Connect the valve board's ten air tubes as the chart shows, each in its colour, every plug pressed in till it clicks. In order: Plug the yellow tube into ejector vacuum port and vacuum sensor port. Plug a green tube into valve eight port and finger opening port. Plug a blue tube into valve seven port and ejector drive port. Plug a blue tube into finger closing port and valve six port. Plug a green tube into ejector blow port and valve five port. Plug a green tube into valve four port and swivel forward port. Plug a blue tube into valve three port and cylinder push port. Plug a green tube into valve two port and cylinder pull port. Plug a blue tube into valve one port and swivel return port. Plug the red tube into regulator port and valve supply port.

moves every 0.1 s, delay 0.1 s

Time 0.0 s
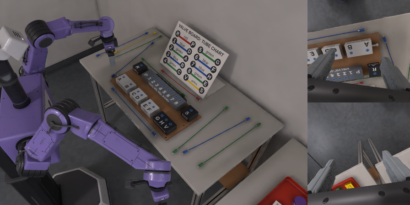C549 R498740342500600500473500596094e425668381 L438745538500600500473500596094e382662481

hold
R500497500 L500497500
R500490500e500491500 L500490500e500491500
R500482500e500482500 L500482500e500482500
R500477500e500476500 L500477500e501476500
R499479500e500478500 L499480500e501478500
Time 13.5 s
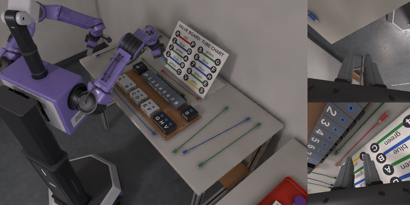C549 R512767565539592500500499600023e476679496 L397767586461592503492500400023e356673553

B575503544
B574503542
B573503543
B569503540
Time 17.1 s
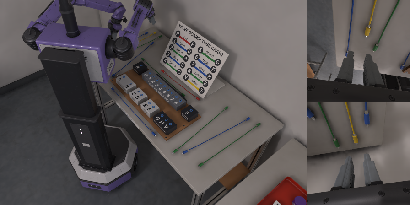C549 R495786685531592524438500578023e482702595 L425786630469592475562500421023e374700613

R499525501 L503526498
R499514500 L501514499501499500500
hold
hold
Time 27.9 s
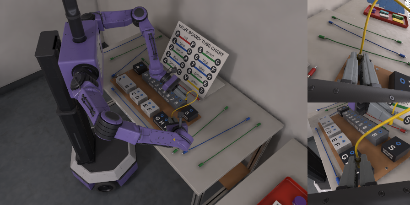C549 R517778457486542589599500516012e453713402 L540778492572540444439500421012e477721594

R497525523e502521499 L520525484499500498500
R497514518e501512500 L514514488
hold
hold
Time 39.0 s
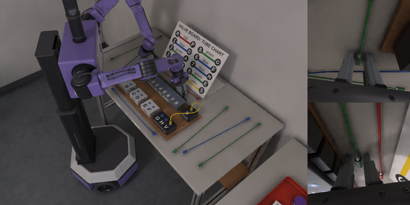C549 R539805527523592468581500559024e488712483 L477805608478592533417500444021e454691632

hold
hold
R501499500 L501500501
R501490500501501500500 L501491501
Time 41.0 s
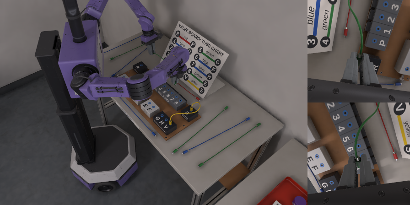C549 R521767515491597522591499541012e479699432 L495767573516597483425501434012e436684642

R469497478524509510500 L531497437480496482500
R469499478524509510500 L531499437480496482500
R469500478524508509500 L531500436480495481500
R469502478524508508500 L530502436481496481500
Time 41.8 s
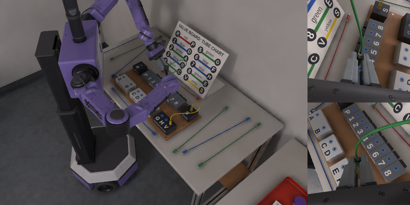C549 R503767502483572567597500524012e455716402 L513768537550573454432501427012e456693631

R470520479524508506500 L527519439481496480500
R472530482523508505500 L527528443482496481500
R475538487521507504500 L526537447484496482500
R480540497518506503500 L527540454487496485500
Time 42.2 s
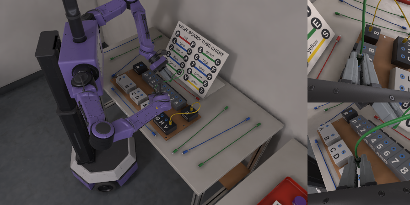C549 R495773496486552584599500516012e441722396 L522774520564554446435500424012e467715624

R484538507514505502500 L527539460490497488500
R489530516 L526531467493498492500
R491522520505502501500 L522523474
R495513516 L515514483498500497500
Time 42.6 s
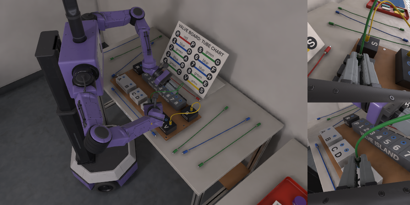C549 R490784498489539591599500512012e442725396 L530784508572540443438500422012e471732614

R497506510
hold
hold
R499500501
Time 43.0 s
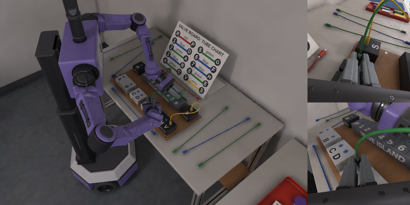C549 R489786501489538592599501511012e444725397 L533786505572538442438500422012e472734611

hold
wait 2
R499501500498500499500 L500500500499499499500
R499502501497499499500 L500500501498499498500
R500503501 L500502501
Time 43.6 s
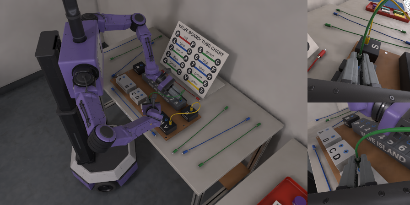C549 R489787501490539591599500511012e444725397 L533787505573537442438500422012e471735611

R500504501498499499500 L500504501
R500505500 L500505500
R500506500 L500506500
R500507500499500500500 L499507500
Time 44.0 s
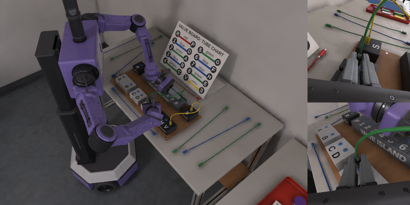C549 R489788501489541591599500512012e445725397 L533788505573536442438500421012e471737612

R500508500 L500508500
R500509500 L499510500
R500511500 L499512500
R500512500 L500515500
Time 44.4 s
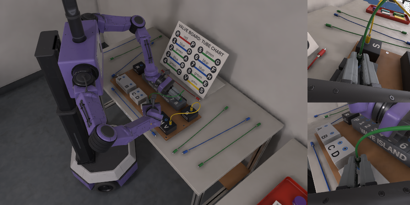C549 R489789501489540591599499512012e445725398 L533789505574534442438500421012e470739611

R500513500 L500516500
R500513500 L500516500
hold
hold
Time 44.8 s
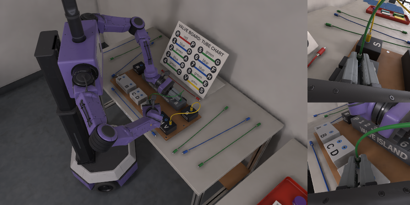C549 R489790501489540591599499512012e446726398 L533790505574533442438500421012e470741611

hold
R500505500 L500507500
R500502500 L500503500
R500500500 L500501500
R500498500 L499499500
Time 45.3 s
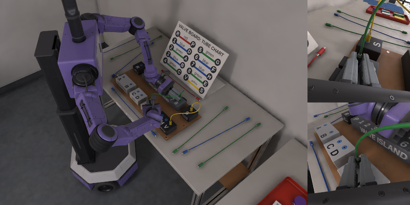C549 R489790501489540591599499512012e446726398 L533790505574534442438500421012e470740611

hold
L499498500
hold
hold
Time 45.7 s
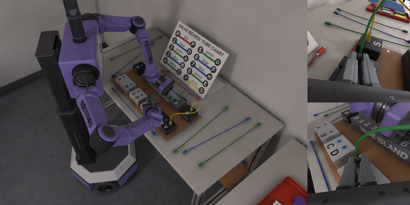C549 R489790501489542590599500512012e446726398 L533790505573536442438500421012e471739611

hold
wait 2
R500499500 L499500500
R500501500500500500512 L500501500500500500512
hold
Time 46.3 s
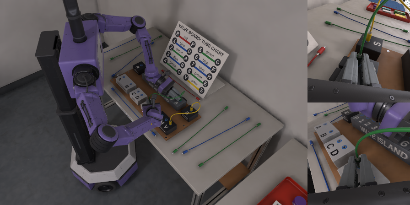C549 R489790501489542590599500512012e446726398 L533790505573536442438500421014e471739611

hold
hold
R500500499 L499500501
R501495492 L493495505
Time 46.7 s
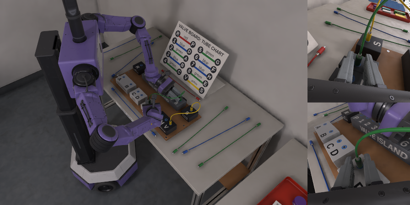C549 R489790501489542590599500512024e446726398 L533791505573536442438500421024e471739611

R502487483499500500500 L486487511
R505475477498499499500 L481475515501500502500
R507462475496498499500 L479461516502500503500
R509448479494497499500 L482448513504500505500
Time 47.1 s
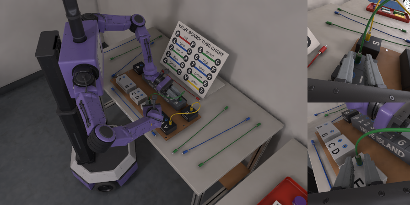C549 R490786497489543590599500512024e441724396 L529787508573537443438500421024e470734616

R511439484491496499500 L486439510506501507500
R516437488487494498500 L489436508509501511500
R523439489484493497500 L490439507511501514500
R530449489481492496500 L488448507513502517500
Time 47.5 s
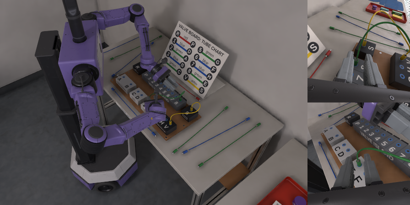C549 R493770492486551585599500517024e438721395 L525770511570545445438500422024e470714619

R536460488478491495500 L486459508515502518500
R540471488477491495500 L485470508516502519500
R542478487477490494500 L484478509516502519500
R542484487477490493500 L484484509516502520500
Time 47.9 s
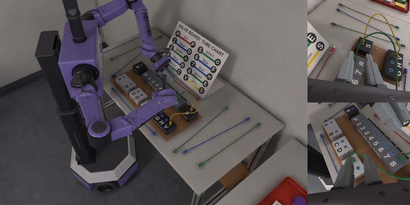C549 R503758488481568571597500526024e449715399 L522758513559564452437500423024e466694616

R543489487477490492500 L484488509516502520500
R542493487477490491500 L484491509516502520500
R542495487478490491500 L484494508516502519500
R539497487480491492500 L485497508515502518500
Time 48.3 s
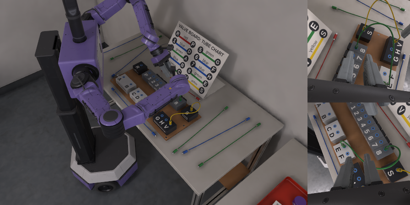C549 R516754484481584551594500535024e460708407 L517754516544582463435500424024e464686612

R534498489482492492500 L486498506513502516500
R524499492 L490499504509502511500
R514500496492497496500
hold
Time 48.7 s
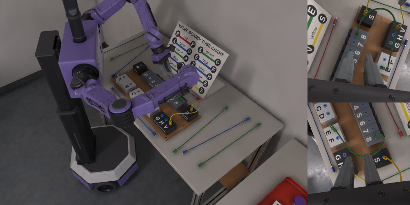C549 R526753481484592535590500543024e466703413 L513754518530591473434500425024e465684608

hold
R500500500
hold
hold
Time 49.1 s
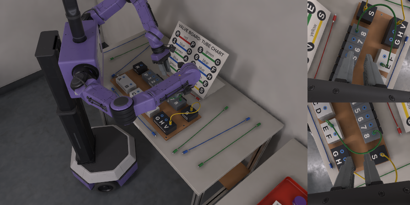C549 R526754480485593532590500543024e467703414 L513754518529592474433500426024e465684608

hold
B500500502
B500500507
B500500514
B500500523
L500500502 B500500531
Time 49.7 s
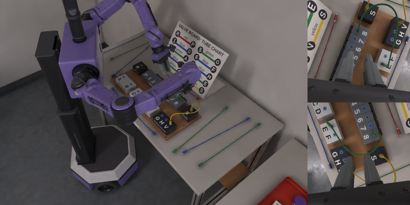C549 R527754483484593532589500545024e470703416 L513754521530592475435500424024e462684610

B500500539
R500500502 B500500545
B500500552
B500500559
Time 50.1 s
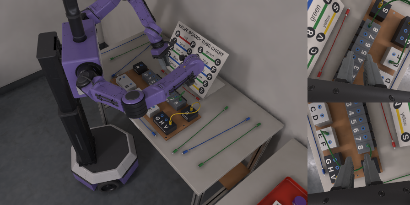C549 R531754498480593530584500555024e483703426 L513754534532592478444500417024e451684618

B500500566
B500500571
L499499502 B500500576
R500499501 B500500580
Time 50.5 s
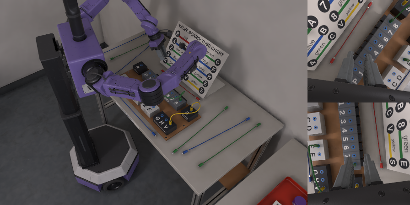C549 R533754524475593526572500569024e500703445 L509754556536592484460500408024e432684627

B500500584
B500500587
R499500501 B500500590
B500500591
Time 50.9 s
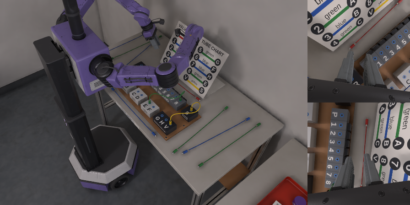C549 R530754557470593520554500584024e515702472 L498753582538592493482500402024e406684633

B500500592
B500500593
B500500593
B500500591
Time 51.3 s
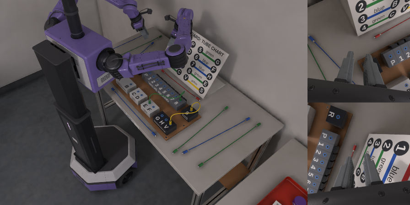C549 R517754590466593511531500595024e525702505 L480753606539592503507500400024e378684633

B500500589
B500500587
B500500584
B500500580
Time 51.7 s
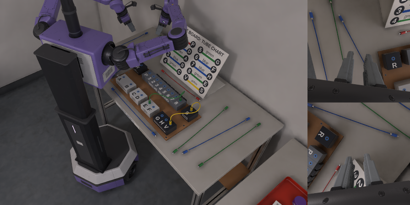C549 R497754618464593503507500600024e525702537 L458753625537592512531500405024e353684626

B500500575
B500500570
R501499499 B500500564
L501500499 B500500558
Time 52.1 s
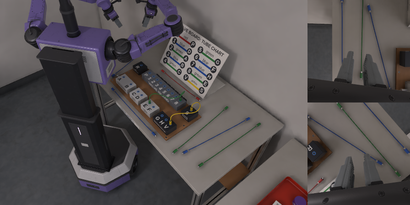C549 R476754637464593495487500599024e520702562 L436753636534592520550500413024e334684616

B500500551
B500500544
B500500537
R501500499 B500500529
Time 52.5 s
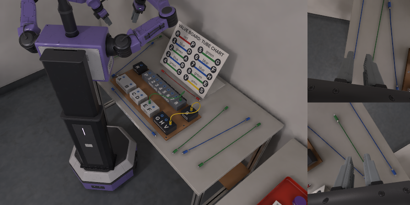C549 R460753647465593491473500596024e515702578 L420753640531592524562500421024e323684608

L501500500 B500500521
B500500513
R502500499 L502500500
hold
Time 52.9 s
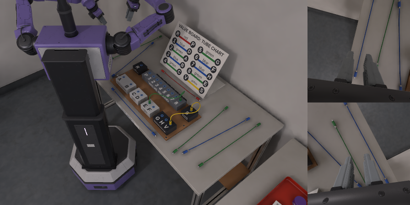C549 R453753650466593489468500595024e512702583 L414753641530592526566500425024e319684604

hold
hold
hold
R500500501500500499500 L499500499
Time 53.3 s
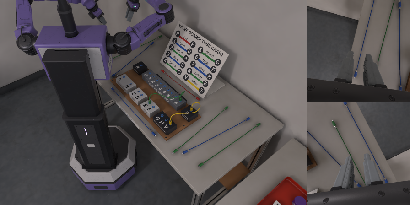C549 R454753650466593489468500595024e512703583 L414753642529592526566500425024e319684605

R506500507502498495500 L496500496497501504500
R512501515503496491500 L493501491493501508500
R519502525506493485500 L489502487489501513500
R524503531507492481500 L486503483486502516500
R527504536509491479500 L483505481484502518500
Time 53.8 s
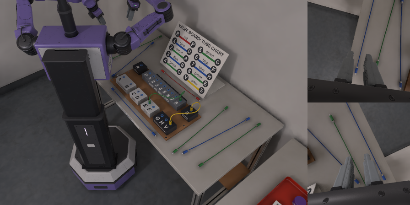C549 R457754654475596491464500593024e509700586 L412754639522595520565500424024e322683604

R529505538510490478500 L482507479483502519500
R530508538511490477500 L482509478483502520500
R530511539512489477500 L482511478483502520500
R531516539513490477500 L482515478484503521500
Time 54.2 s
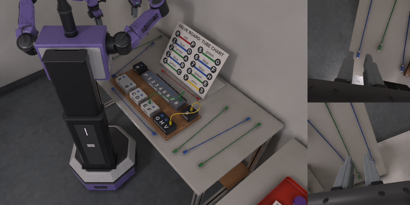C549 R465756665497600498455500590024e503696591 L407756633504600503563500423024e329682605

R530521539513489478500 L483521478484503520500
R529532538513490479500 L483532479484503520500
R527544535513490480500 L484544480485502518500
R522557528511492484500 L487557484488502515500
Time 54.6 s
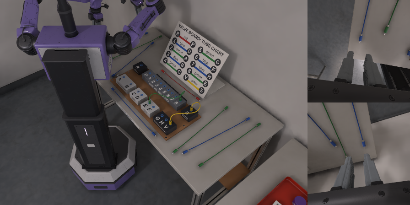C549 R474762676518598511446500584024e498698595 L402762627483598487561500421024e337684606

R516566521508494488500 L490566489491501511500
R510568514506496492500 L493567492494501508500
R507565509505497495500 L495563494496501506500
R504555505 L497553496
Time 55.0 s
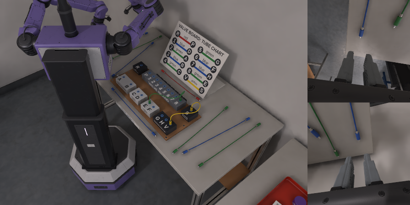C549 R479780683530593520441501581024e496706599 L399781623471593478560499420024e344695610

R502543502 L498542498
R501528500 L499527498
hold
L500506499
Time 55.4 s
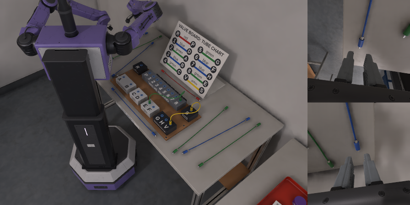C549 R480793684531592523440500580024e496711601 L398793623469592477560500420024e347701612

R500502500
hold
hold
R500508500500499499500 L501508500
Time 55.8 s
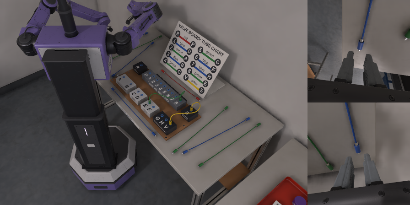C549 R480794684531592523440500580024e496711601 L398794623469592477559500420024e347702612

R501517500 L501517500
R501525500 L501525500500501500500
R502529500 L501529500e510515501
R501527500 L501527500e509515501
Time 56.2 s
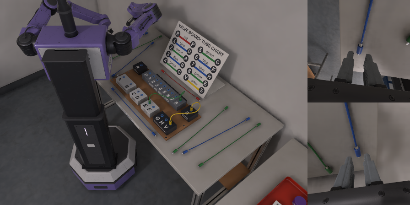C549 R481800684532592523440500580024e495714602 L399800623469592477559500419024e348705612

R501523500 L501523499
R500515499
L500508500
hold
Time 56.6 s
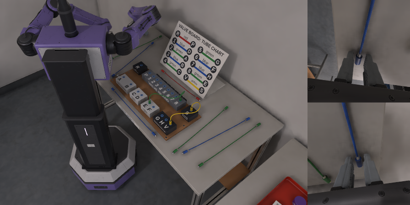C549 R481805684532592523440500580023e494717602 L399805622469592477559500419024e350708612

R500501500
hold
hold
R500501500500500500477 L500501500500500500477
hold
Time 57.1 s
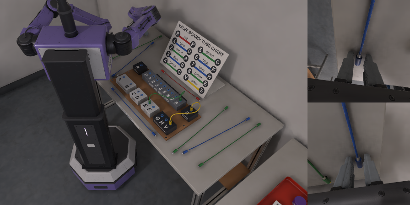C549 R481805684532592524440500580018e494717602 L399805622469592477559500419015e350708612

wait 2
R500499500 L499500500
R500490500 L499490501
R500477500 L499478501
R499459501500501500500 L500460501
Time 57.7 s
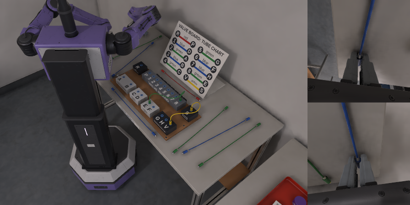C549 R481804684532592524440500580012e494716602 L399804623469592477559500419011e349707612

R498445500499503501500 L499445501501500499500
R497433500499505501500e505472493 L499433503502500498500
R496426499498508502500e502469493 L499426505502500496500
R495422500498510502500 L499422506503501496500
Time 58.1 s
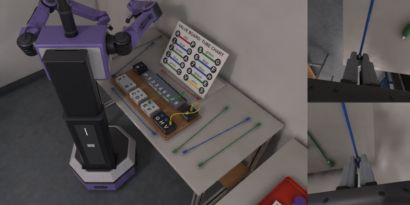C549 R480787684532592522443500582012e496708600 L399786624471593479559500419011e345696610

R493421500498512503500 L498421508503501495500
R490423500498516504500 L497423512505501493500
R487428500497520505500 L496428516506501491500
R483439500497523506500 L496440521508501489500
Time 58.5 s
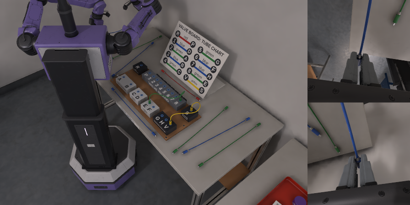C549 R478764684531594516455500589012e493698599 L398764627477596483558500418011e337684606

R480452501497525506500 L495452525508501488500
R478464501498527506500 L495464529509502488500
R477472501498527507500 L494471530509502487500
R477478501499527507500 L494477531509502487500
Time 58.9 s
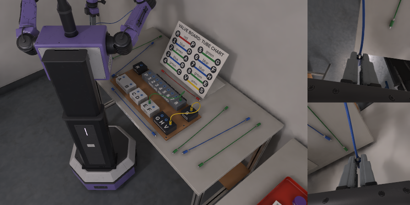C549 R472751684528596506480500598012e485694602 L397751634489599492557500418011e329679603

R477482501499527508500 L494482531509501487500
R477486501500527507500 L494485532509501487500
R477489501500527507500 L494488532509501487500
R477491501501527507500 L494490532509502487500
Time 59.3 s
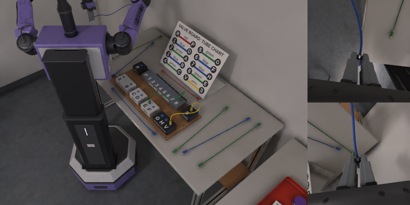C549 R465746685521598498508500600012e477694605 L395746644502600501556500417011e322680602

R477492501501527507500 L494492532509502487500
R477493500502527507500 L494493532509501487500e477508499
R477495500502527507500 L494494532509501487500e478509499
R478496500503527507500 L494495532509501486500
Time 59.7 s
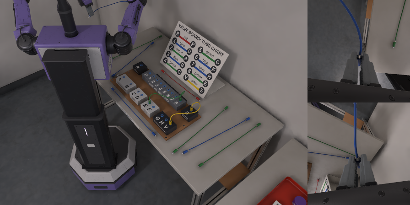C549 R459744685513599495535500594012e473695607 L394744653515598509554500416011e315682603

R478497500503526507500 L494497532509502487500
R480498500504524506500 L494497530508501488500
R482499500503521505500 L495498526507501489500
R488499500503515504500 L496499518
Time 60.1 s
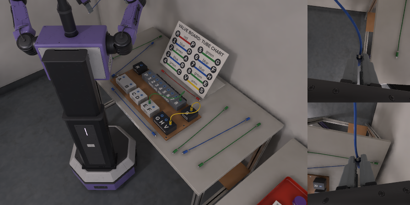C549 R453743685506600496557500582012e473695607 L392743662528595517553500415012e310686603

R493499500
L499500504502500498500
hold
hold
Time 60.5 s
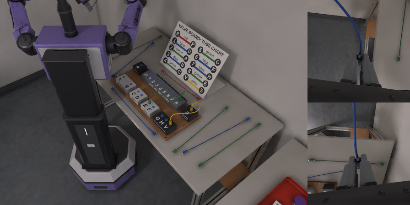C549 R451743685503600498563500577012e474696607 L392743665532593519553500415012e308688603

hold
hold
B499500497
B496500490
B493500481
